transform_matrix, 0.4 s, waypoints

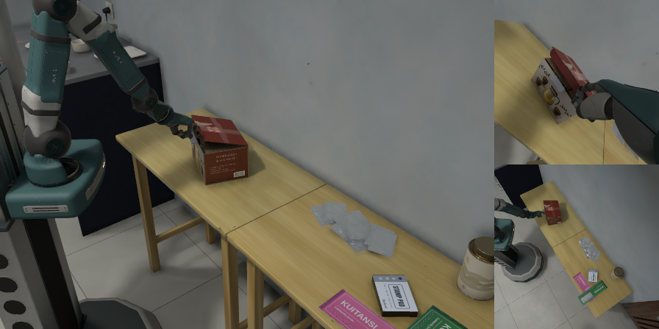R 374 265 172, 4 3 -100, 79 61 5, 0, tips 33 78 94, 28 113 120, 6 40 64. Base. Camera 550 -1075 923, 2 85 -53, 100 -3 -1
matrix: -0.614 0.789 0.035 0.374 0.790 0.613 0.030 0.265 0.002 0.046 -0.999 0.172; gripper: 0.000; thumb: 0.033 0.078 0.094; index: 0.028 0.113 0.120; middle: 0.006 0.040 0.064
base: 0.000 0.000 0.000

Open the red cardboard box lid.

matrix: -0.617 0.786 0.036 0.367 0.787 0.616 0.031 0.263 0.002 0.047 -0.999 0.146; thumb: 0.033 0.079 0.095; index: 0.028 0.111 0.121; middle: 0.006 0.040 0.065
